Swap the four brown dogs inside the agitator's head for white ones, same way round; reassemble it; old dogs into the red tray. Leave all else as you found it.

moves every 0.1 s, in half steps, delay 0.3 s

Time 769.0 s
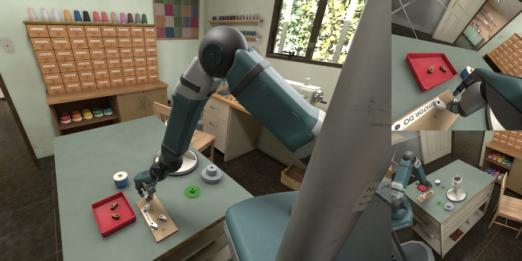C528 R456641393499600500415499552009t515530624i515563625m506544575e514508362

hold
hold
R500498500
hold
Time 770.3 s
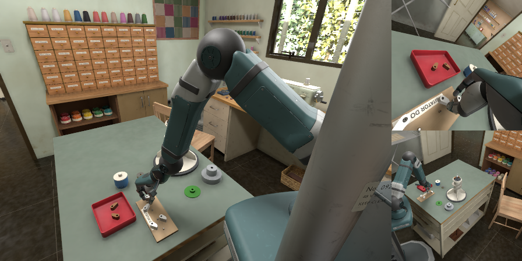C528 R455644390500600500414500551009t515530624i515563625m506544575e512510362

R500520500
R501520498
R501516498
R500508500
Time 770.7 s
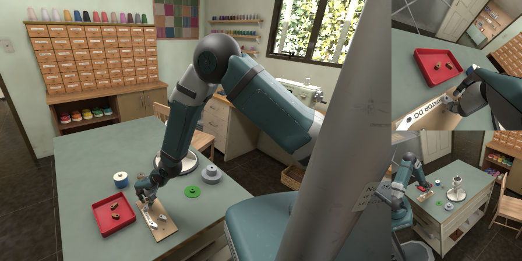C528 R455647390500600500413501550009t515530624i515563625m506544575e510513362

hold
hold
hold
hold
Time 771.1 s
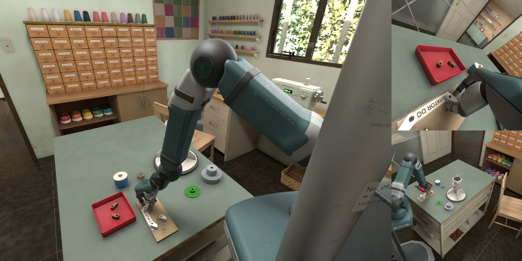C528 R455649390500600500413501550009t515530624i515563625m506544575e509514363

Rt500505500i500497500
hold
Rt500505500i500496500
Rt500505500i501496500
Rt500503500i500498500
Rt500503499i500497499m500500499
Rt500503498m500500497
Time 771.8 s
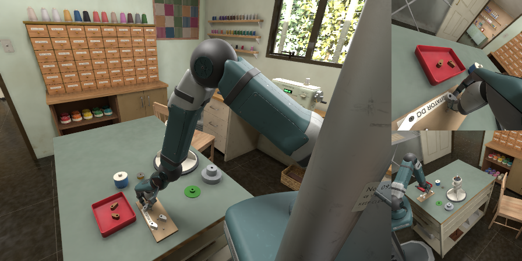C528 R455649390500600500413501550003t515534625i515561625m506544575e509514363

Rt500505499i501495499
R500494500t500506499m500500497
R500486500m500500497
R502476501m500500497
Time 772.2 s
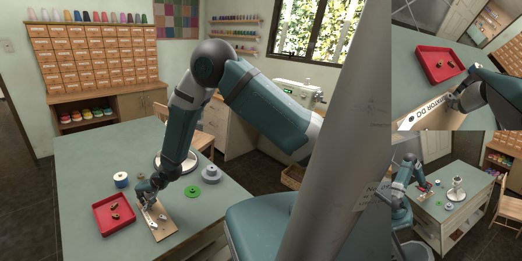C528 R455649390500600500413501550002t515535624i516560625m506544573e509514363

R502466501
R503448508500502500500
R505428518500504500500
R514412540500510500500
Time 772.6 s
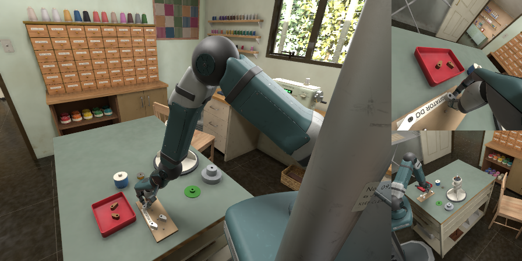C528 R455646390500600500413500550001t515536625i516560626m506544569e512511362

R526406567500516500500
R533410590500520500500
R537414604500522500500
R538418606500522500500
